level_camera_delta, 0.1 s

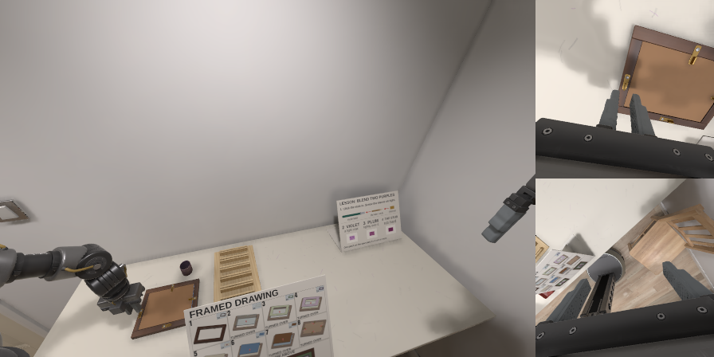R 467 258 206, 0 100 0, 97 0 -25, 110. L -487 748 297, 0 100 0, 97 0 24, 18. Base. Head 14 32. Camera 822, 0 53 85, 100 0 0

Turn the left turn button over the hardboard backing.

R500500500 L500500499500501500500 B500500500
